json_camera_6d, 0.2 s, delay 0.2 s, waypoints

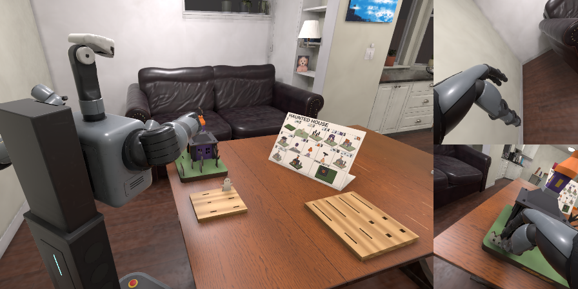R -245 25 1404, 1 75 66, 94 -23 24, 1, tips 16 38 124, 24 56 125, 6 55 125, -14 43 56. L -907 -167 1308, -22 74 64, 56 63 -53, 87, tips 17 5 124, 28 -98 125, 6 -99 125, -13 -41 67. Base. Camera 673, 1 -91 -42
{"right": {"position": [-0.245, 0.025, 1.404], "rotation": [-0.332, -0.623, 0.708, 0.943, -0.226, 0.244], "gripper": 0.001, "thumb": [0.016, 0.038, 0.124], "index": [0.024, 0.056, 0.125], "middle": [0.006, 0.055, 0.125], "ring": [-0.014, 0.043, 0.056]}, "left": {"position": [-0.907, -0.167, 1.308], "rotation": [0.796, -0.239, 0.555, 0.562, 0.631, -0.534], "gripper": 0.087, "thumb": [0.017, 0.005, 0.124], "index": [0.028, -0.098, 0.125], "middle": [0.006, -0.099, 0.125], "ring": [-0.013, -0.041, 0.067]}, "base": [0.000, 0.000, 0.000]}

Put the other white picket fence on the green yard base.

{"right": {"position": [-0.245, 0.024, 1.403], "rotation": [-0.332, -0.624, 0.708, 0.943, -0.225, 0.244], "gripper": 0.003, "thumb": [0.016, 0.037, 0.124], "index": [0.024, 0.058, 0.125], "middle": [0.006, 0.057, 0.125], "ring": [-0.013, 0.043, 0.057]}, "left": {"position": [-0.877, -0.170, 1.314], "rotation": [0.881, -0.177, 0.439, 0.435, 0.667, -0.605], "gripper": 0.068, "thumb": [0.017, -0.006, 0.124], "index": [0.027, -0.087, 0.125], "middle": [0.006, -0.087, 0.125], "ring": [-0.013, -0.041, 0.066]}, "base": [0.000, 0.000, 0.001]}
